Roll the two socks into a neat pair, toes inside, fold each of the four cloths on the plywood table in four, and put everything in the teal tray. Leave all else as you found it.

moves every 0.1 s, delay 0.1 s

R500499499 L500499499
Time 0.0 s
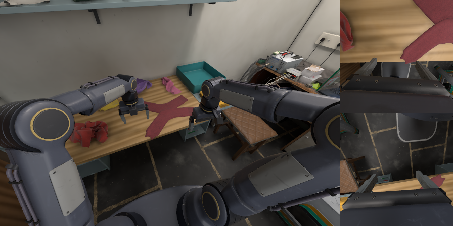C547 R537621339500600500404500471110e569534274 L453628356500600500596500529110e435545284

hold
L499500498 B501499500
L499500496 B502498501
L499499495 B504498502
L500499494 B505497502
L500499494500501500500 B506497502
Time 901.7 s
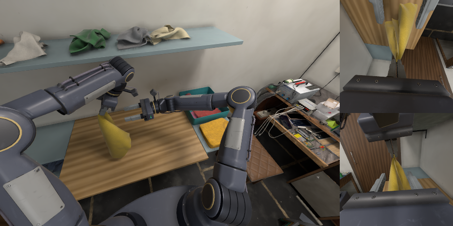C547 R444608348405504470470500595061e565575336 L423599341443581487530506405002e421545278

hold
hold
hold
R500500499
hold
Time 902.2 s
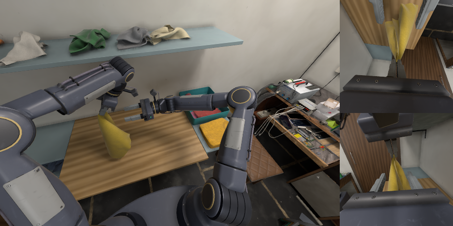C547 R444608348405504470470500596061e566575336 L423599341443581487530506405002e421545278

hold
hold
hold
hold
hold
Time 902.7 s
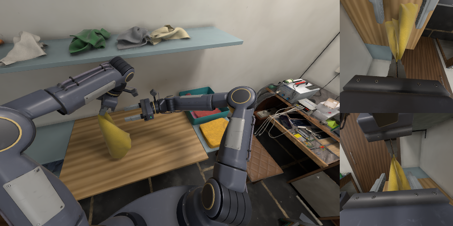C547 R444608348405504470470500596061e566576336 L423599341443581487530506405002e421545278

hold
hold
hold
R502506499500500500497 L500499500500506499500
R505514499501500499500 L500499501499511498500
R506518499501500498500 L500499501499513498500
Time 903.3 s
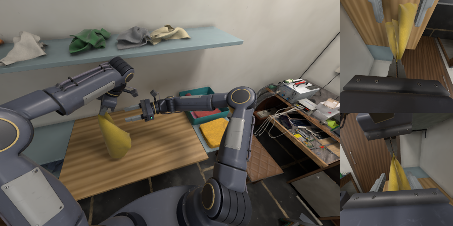C547 R444610348405504470470500596061e566576336 L423598341443582490525506403002e420545278

R506518499 L500500502499514497500
R506517500500500498497 L500499502499514497500
R506518500501500497500 L500499502499514497500
R506517499501500497497 L500499502499513498500
R506518499 L499500502498514498500
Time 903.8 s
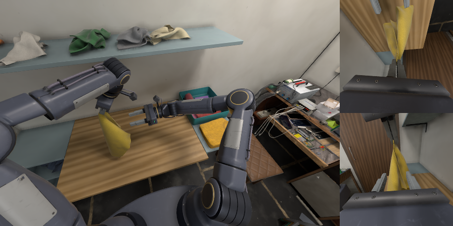C547 R447620349405508470470500596052e567579337 L423599343446584502500503400002e418543273

R506517500501500498497 L500500502498514497500
R506518500 L500499502499514497500
R506518499501500498497 L500499501499513497500
R506517499500500498500 L500500501498513497500
R506517500500500498497 L500499502498514497500
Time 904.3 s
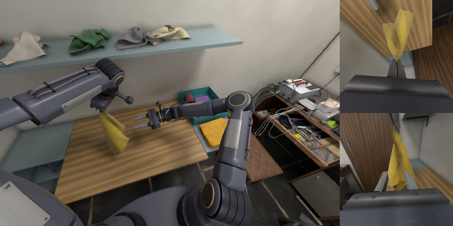C547 R451630349405512471470500596046e568583339 L423599344453587513473500404002e414542267

R505516500501500498500 L500499502499513498500
R503510499 L500499501500508499500
hold
hold
hold
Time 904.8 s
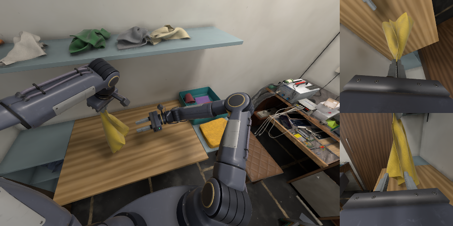C547 R452635349405514471470500596043e568585339 L423599345457588518461500408002e413541265

hold
hold
hold
hold
hold
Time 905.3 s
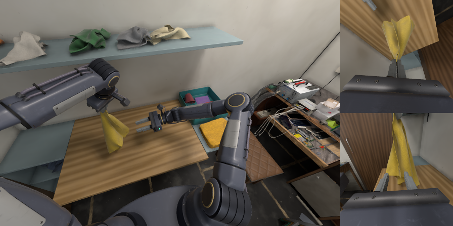C547 R452635349405514471470500596043e568585339 L423599345457588518462500408002e413541265

hold
hold
hold
hold
hold
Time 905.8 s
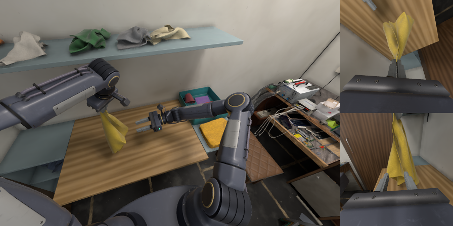C547 R452635349405514471470500596043e568585339 L423599345457588518462500408002e413541265

R500500499
hold
hold
hold
hold
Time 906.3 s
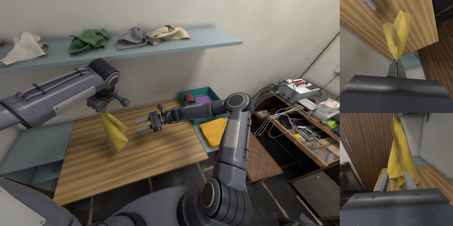C547 R452635349405514471470500596043e568585339 L423599345457588518462500408002e413541265

hold
hold
hold
hold
hold
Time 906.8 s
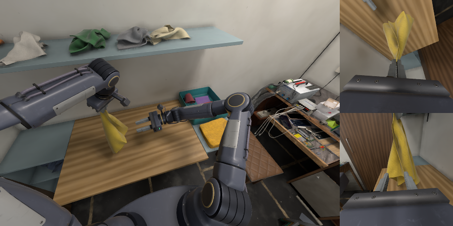C547 R452635349405514471470500596043e568585339 L423599345457588518462500408002e413541265

hold
hold
hold
hold
hold
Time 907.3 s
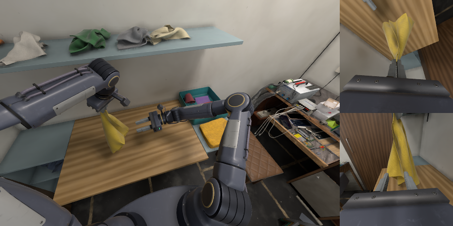C547 R452635349405514471470500596043e568585339 L423599345457588518462500408002e413541265

hold
hold
hold
R497479498499502502497
R493460497499504503500
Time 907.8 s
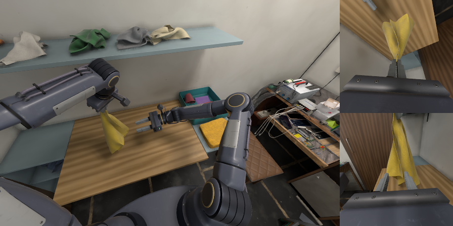C547 R452635349405514471471500596043e568585339 L423599345457588518462500408002e413541265

R489454495499504504500
R486457495499504505500
R484462495499505505500
R482467494499505505497e500500500
R479471492499505505500
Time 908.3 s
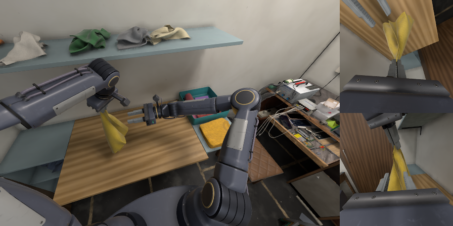C547 R444611347402505479479500598037e569577335 L423599345457588518462500408002e413541265

R478476491499505505497
R485485493
R494494497500501501497
hold
R501500499
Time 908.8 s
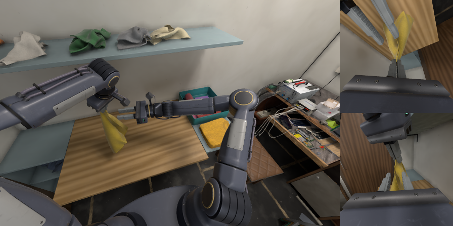C547 R438605345401501484484500599031e568579337 L423599345457588518462500408002e413541265

hold
hold
hold
hold
hold
